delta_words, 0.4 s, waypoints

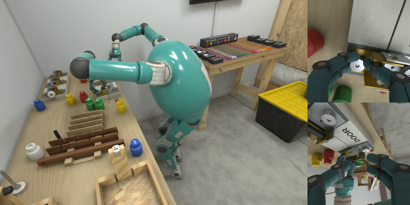R -321 440 1084, -10 71 -70, 99 0 -14, 27, tips 0 -22 145, 12 22 147, -12 22 146. L -406 528 926, 0 100 0, 87 0 50, 10, tips 0 15 144, 12 -6 143, -12 -18 147. Base. Camera 1443, -4 57 82, 100 7 0

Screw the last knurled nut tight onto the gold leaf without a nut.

R near 1 close 1t500500500i500500500m500499500 L right 1 cw 5 close 10t500462474i500519489m500537479 B500500500
